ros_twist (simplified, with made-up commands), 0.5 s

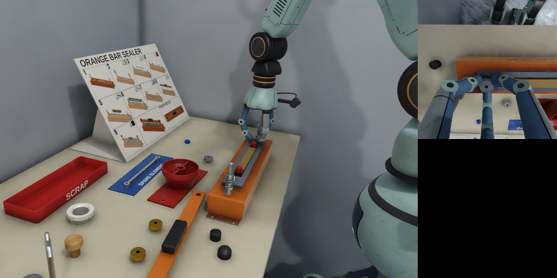R 340 -123 76, -1 0 -100, 35 94 -1, 20, tips 0 -19 146, 14 7 146, -16 9 146. Base. Camera 51 748 437, 42 -82 -38, -88 -48 7

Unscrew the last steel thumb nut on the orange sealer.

twist: {linear: {x: 0.000, y: 0.000, z: 0.000}, angular: {x: 0.00, y: 0.00, z: 0.00}}
gripper: {position: 0.038}
thumb: {thumb_x: 0.000, thumb_y: -0.053, thumb_z: 0.016}
index: {index_x: 0.059, index_y: 0.032, index_z: 0.022}
middle: {middle_x: -0.059, middle_y: 0.034, middle_z: 0.024}
cmd_vel: {linear: {x: 0.000, y: 0.000}, angular: {z: 0.000}}
